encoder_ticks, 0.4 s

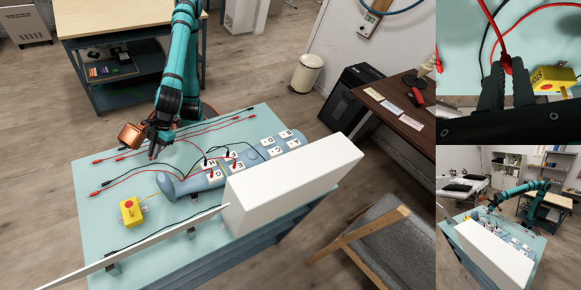R joints 47 -11 117 -21 50 42, 403 -462 932, 9 -50 -86, 98 19 -1, 11. Base. Camera 899 -668 1651, -40 47 -79, 69 72 7
2587,1927,3374,1811,2614,2525,11,0,0,2048

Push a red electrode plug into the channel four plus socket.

2490,1897,3343,1897,2635,2351,0,0,0,2048
